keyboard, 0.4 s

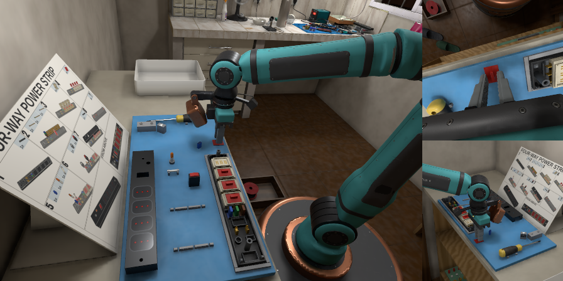R 66 476 642, 0 100 1, 15 1 -99, 18. Camera 514, 5 61 79, 100 -9 0

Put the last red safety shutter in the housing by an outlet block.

> f3 w1
